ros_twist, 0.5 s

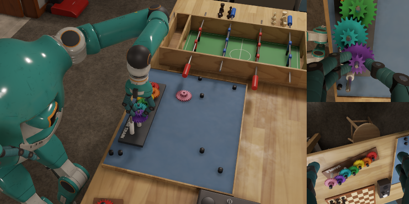R 333 -250 251, 16 23 -96, -17 96 20, 126, tips 0 -75 146, 12 74 147, -12 74 147. L 376 221 99, -2 -1 -100, 97 25 -2, 20, tips 0 19 146, 12 -18 147, -12 -18 147. Base. Camera 855 -462 952, -38 61 -70, 85 53 0

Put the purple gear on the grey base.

right_twist: {linear: {x: 0.000, y: 0.000, z: 0.000}, angular: {x: 0.00, y: 0.00, z: 0.00}}
right_gripper: {position: 0.126}
right_thumb: {thumb_x: 0.000, thumb_y: 0.000, thumb_z: 0.000}
right_index: {index_x: 0.000, index_y: 0.000, index_z: 0.000}
right_middle: {middle_x: 0.000, middle_y: 0.000, middle_z: 0.000}
left_twist: {linear: {x: 0.000, y: 0.000, z: 0.000}, angular: {x: 0.00, y: 0.00, z: 0.00}}
left_gripper: {position: 0.033}
left_thumb: {thumb_x: 0.000, thumb_y: 0.013, thumb_z: 0.000}
left_index: {index_x: 0.000, index_y: -0.012, index_z: 0.001}
left_middle: {middle_x: 0.000, middle_y: -0.012, middle_z: 0.000}
cmd_vel: {linear: {x: 0.000, y: 0.000}, angular: {z: 0.000}}
